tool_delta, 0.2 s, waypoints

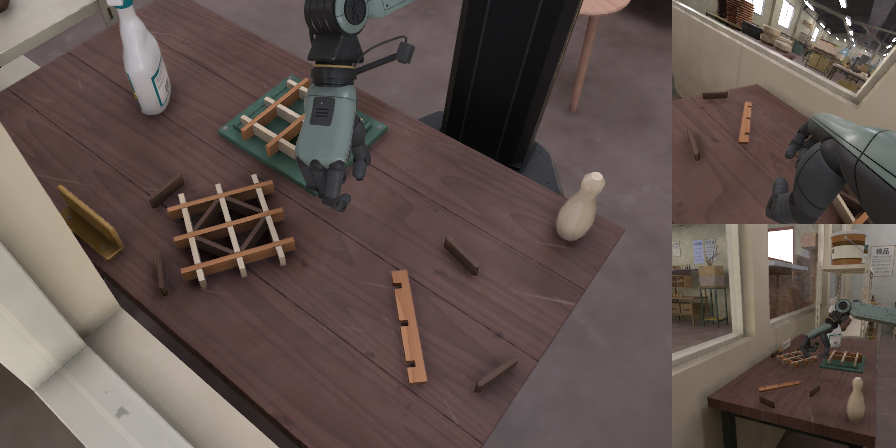R 10 698 576, 22 97 -12, -39 -2 -92, 20, tips 22 28 128, 23 83 130, 8 52 90, -13 49 79. Base. Camera 777, -2 80 59, 100 2 0

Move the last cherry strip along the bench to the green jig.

R517515506495504517501t500500500i500500501m500500500r500500499 B500500500
